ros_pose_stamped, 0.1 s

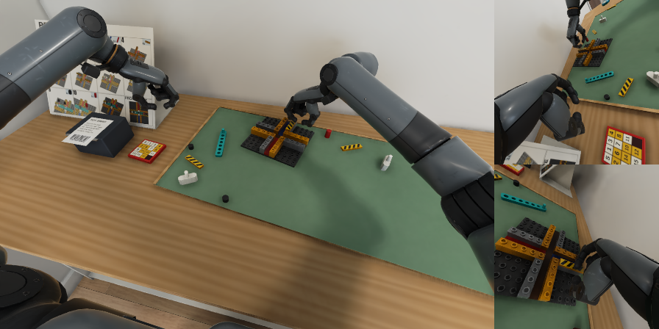R 708 -6 51, 0 0 -100, 54 84 0, 4, tips 17 32 107, 25 61 109, 6 43 74, -13 40 66. L 577 379 124, 1 0 -100, -62 79 0, 7, tips 17 -30 107, 25 -63 109, 6 -44 75, -13 -40 67. Base. Camera 127 20 457, 66 16 -73, 24 -97 0
right_pose: {position: {x: 0.7079, y: -0.0055, z: 0.0505}, orientation: {x: -0.284, y: -0.959, z: 0.001, w: 0.001}}
right_gripper: {position: 0.0039}
right_thumb: {thumb_x: 0.0172, thumb_y: 0.0319, thumb_z: 0.1072}
right_index: {index_x: 0.0252, index_y: 0.0611, index_z: 0.1089}
right_middle: {middle_x: 0.0056, middle_y: 0.0434, middle_z: 0.0738}
right_ring: {ring_x: -0.0131, ring_y: 0.0397, ring_z: 0.0655}
left_pose: {position: {x: 0.5769, y: 0.3787, z: 0.1244}, orientation: {x: -0.326, y: 0.946, z: -0.001, w: 0.003}}
left_gripper: {position: 0.0072}
left_thumb: {thumb_x: 0.0174, thumb_y: -0.0296, thumb_z: 0.1073}
left_index: {index_x: 0.0254, index_y: -0.0626, index_z: 0.1086}
left_middle: {middle_x: 0.0056, middle_y: -0.0440, middle_z: 0.0747}
left_ring: {ring_x: -0.0131, ring_y: -0.0399, ring_z: 0.0666}
base: {forward: 0.0000, left: 0.0000, turn_left: 0.000}

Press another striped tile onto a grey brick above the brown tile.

right_pose: {position: {x: 0.6973, y: -0.0631, z: 0.0517}, orientation: {x: -0.393, y: -0.920, z: 0.001, w: 0.001}}
right_gripper: {position: 0.0068}
right_thumb: {thumb_x: 0.0171, thumb_y: 0.0299, thumb_z: 0.1076}
right_index: {index_x: 0.0252, index_y: 0.0627, index_z: 0.1091}
right_middle: {middle_x: 0.0056, middle_y: 0.0436, middle_z: 0.0742}
right_ring: {ring_x: -0.0132, ring_y: 0.0397, ring_z: 0.0659}
left_pose: {position: {x: 0.5770, y: 0.3782, z: 0.1243}, orientation: {x: -0.326, y: 0.945, z: 0.000, w: 0.003}}
left_thumb: {thumb_x: 0.0175, thumb_y: -0.0298, thumb_z: 0.1073}
left_index: {index_x: 0.0251, index_y: -0.0626, index_z: 0.1085}
left_middle: {middle_x: 0.0056, middle_y: -0.0434, middle_z: 0.0743}
left_ring: {ring_x: -0.0132, ring_y: -0.0399, ring_z: 0.0667}
